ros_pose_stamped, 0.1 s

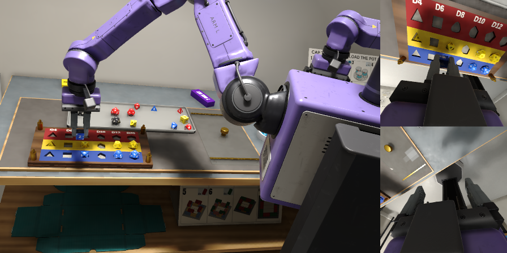R 357 19 1114, 0 0 -100, 0 -100 0, 94. L 174 645 939, 1 0 -100, 41 -91 1, 20. Base. Camera -661 319 1519, 86 3 -50, 15 -97 19
right_pose: {position: {x: 0.3572, y: 0.0194, z: 1.1137}, orientation: {x: -1.000, y: 0.000, z: 0.001, w: 0.001}}
right_gripper: {position: 0.0940}
left_pose: {position: {x: 0.1741, y: 0.6447, z: 0.9394}, orientation: {x: 0.978, y: 0.209, z: 0.003, w: 0.003}}
left_gripper: {position: 0.0200}
base: {forward: 0.0000, left: 0.0000, turn_left: 0.000}

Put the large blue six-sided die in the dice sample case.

right_pose: {position: {x: 0.3575, y: 0.0191, z: 1.1135}, orientation: {x: -1.000, y: 0.000, z: 0.001, w: 0.000}}
left_pose: {position: {x: 0.1402, y: 0.6632, z: 0.9242}, orientation: {x: 0.983, y: 0.184, z: -0.001, w: 0.001}}
left_gripper: {position: 0.0151}
